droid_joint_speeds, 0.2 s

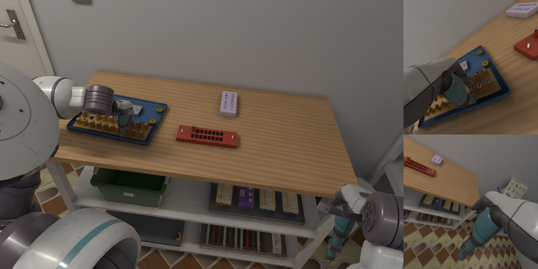R joints 15 65 63 123 81 -100 10, 469 -596 237, 0 0 -100, 100 0 0, 119, tips 21 -13 152, 30 130 154, 6 130 155. L joints 105 53 -74 130 44 -97 88, 664 180 44, 0 0 -100, -95 -32 0, 7, tips 21 -38 153, 23 -78 155, 9 -54 93. Torso joints 305. Base. Camera 20 -418 831, 67 27 -69, 43 -90 6

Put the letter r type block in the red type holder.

[0.00, 0.00, 0.00, 0.00, 0.00, 0.00, 0.00, 0.00, 0.000, 0.000, 0.000, 0.000, 0.000, 0.000, 0.000, 0.000, 0.000, 0.00, 0.00, 0.00, 0.00, 0.00, 0.00, 0.00, 0.99, 0.001, -0.012, 0.000, 0.005, 0.015, 0.001, 0.000, 0.000, 0.000, 0.000, 0.000, 0.000, 0.00]
